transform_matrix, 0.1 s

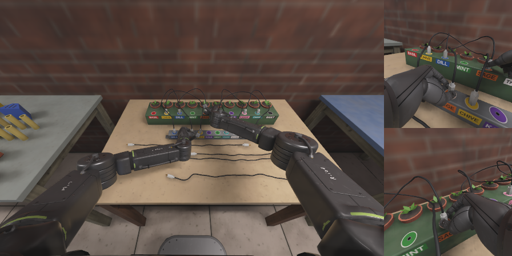R 739 -79 896, 53 54 -65, 75 -66 7, 1, tips 16 31 104, 14 50 106, 5 38 52, -8 36 47, -18 36 43. L 621 7 850, 59 -52 -62, -73 -67 -13, 0, tips 16 -33 103, 13 -52 105, 5 -37 53, -9 -36 47, -18 -35 42. Base. Camera 128 1 1410, 68 0 -73, 1 -100 0
right matrix: 0.396 0.747 0.534 0.739 0.522 -0.661 0.539 -0.079 0.756 0.065 -0.652 0.896; gripper: 0.001; thumb: 0.016 0.031 0.104; index: 0.014 0.050 0.106; middle: 0.005 0.038 0.052; ring: -0.008 0.036 0.047; little: -0.018 0.036 0.043
left matrix: 0.350 -0.730 0.587 0.621 -0.530 -0.671 -0.518 0.007 0.773 -0.129 -0.622 0.850; gripper: 0.000; thumb: 0.016 -0.033 0.103; index: 0.013 -0.052 0.105; middle: 0.005 -0.037 0.053; ring: -0.009 -0.036 0.047; little: -0.018 -0.035 0.042
base: 0.000 0.000 0.000

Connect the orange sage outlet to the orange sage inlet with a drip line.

right matrix: 0.405 0.748 0.526 0.739 0.523 -0.661 0.538 -0.078 0.750 0.058 -0.659 0.895; gripper: 0.000; thumb: 0.015 0.058 0.090; index: 0.019 0.019 0.088; middle: 0.005 0.038 0.053; ring: -0.009 0.035 0.047; little: -0.018 0.035 0.043
left matrix: 0.359 -0.730 0.581 0.623 -0.531 -0.672 -0.517 0.006 0.768 -0.123 -0.629 0.850; thumb: 0.015 -0.058 0.089; index: 0.018 -0.024 0.091; ring: -0.009 -0.036 0.046; little: -0.018 -0.035 0.043
